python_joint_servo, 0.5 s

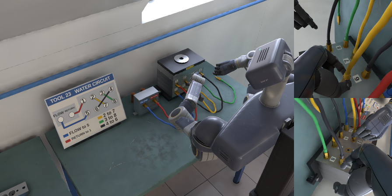R joints 34 48 14 57 47 -94 -148, 618 -433 147, 81 -6 -58, 0 99 -11, 18, tips 15 23 124, 15 71 126, 6 43 74, -10 40 66, -21 39 60. L joints -25 65 -55 35 30 -34 -48, 652 -234 118, 77 8 -63, 0 99 12, 4, tips 16 -32 124, 16 -59 125, 7 -45 62, -10 -43 55, -22 -42 51. Torso joints 656. Base. Camera -327 757 1220, 61 -43 -67, -57 -82 0
right.servo_j([0.588, 0.840, 0.238, 0.997, 0.828, -1.638, -2.586])
right.gripper.move(0.018)
right.move_thumb(0.015, 0.023, 0.124)
right.move_index(0.015, 0.071, 0.126)
right.move_middle(0.006, 0.043, 0.074)
right.move_ring(-0.010, 0.040, 0.066)
right.move_little(-0.021, 0.039, 0.060)
left.servo_j([-0.437, 1.134, -0.967, 0.603, 0.529, -0.588, -0.833])
left.gripper.move(0.004)
left.move_thumb(0.016, -0.032, 0.124)
left.move_index(0.016, -0.059, 0.125)
left.move_middle(0.007, -0.045, 0.062)
left.move_ring(-0.010, -0.043, 0.055)
left.move_little(-0.022, -0.042, 0.051)
torso.move(0.656)
base.move(0.000, 0.000, 0.000)

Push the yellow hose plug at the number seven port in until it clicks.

right.servo_j([0.588, 0.841, 0.238, 0.994, 0.827, -1.637, -2.586])
right.move_thumb(0.015, 0.024, 0.124)
right.move_index(0.016, 0.070, 0.125)
right.move_little(-0.021, 0.039, 0.059)
left.servo_j([-0.445, 1.149, -0.958, 0.562, 0.563, -0.572, -0.872])
left.gripper.move(0.000)
left.move_thumb(0.019, -0.051, 0.118)
left.move_index(0.019, -0.043, 0.119)
left.move_little(-0.021, -0.042, 0.051)
